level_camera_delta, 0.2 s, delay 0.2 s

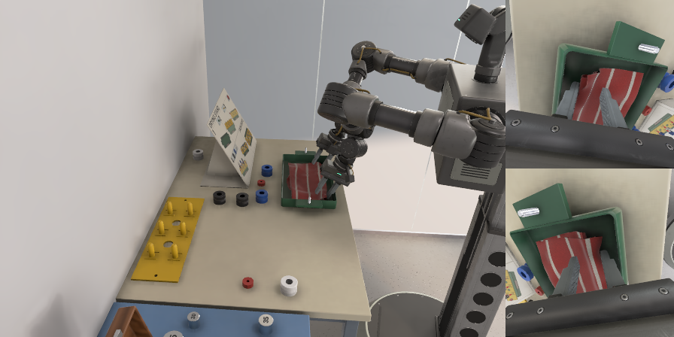R 278 803 1459, -42 91 3, 90 42 -8, 34. L 261 803 1234, -42 91 3, -90 -42 7, 34. Base. Camera 838, 0 49 87, 100 0 0

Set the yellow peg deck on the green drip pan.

R511461499500500493500 L511461499499500494500 B500500500
